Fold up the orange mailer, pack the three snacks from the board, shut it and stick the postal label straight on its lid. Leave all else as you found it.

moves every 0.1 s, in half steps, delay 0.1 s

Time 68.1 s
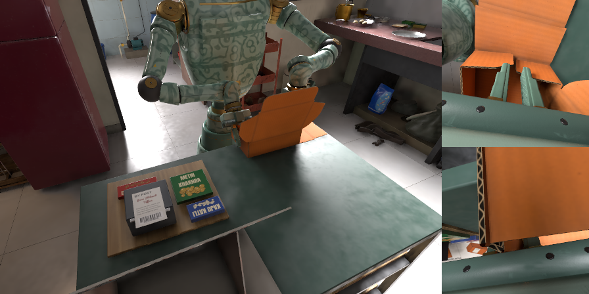C538 R518639431522572434594504535018e436589452 L569632460501600497535497406019e615578516

hold
R494522494
hold
hold
R494522494
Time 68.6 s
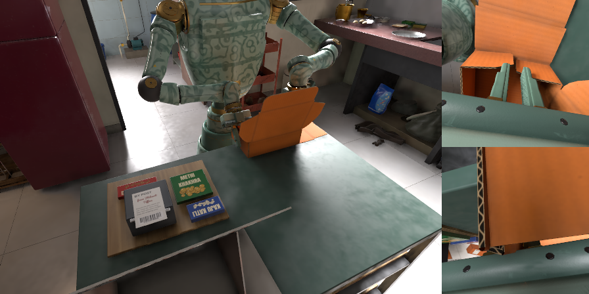C538 R518640432522572435594503535018e436589452 L569632460501600497535497407019e615579516

R494526494
R494528494
R494530494
R494530494
R493530492
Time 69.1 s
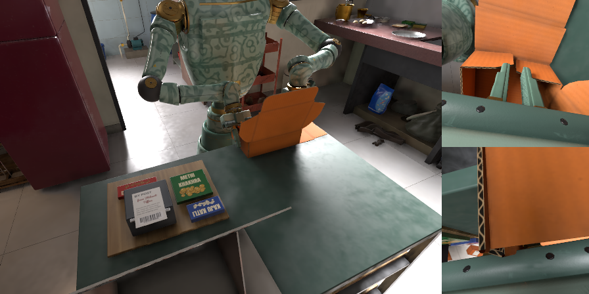C538 R518640432522573435594503535018e436589452 L569632460501600497535497407019e615579516

R493530492
R493530492
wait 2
R495522492
R498516494
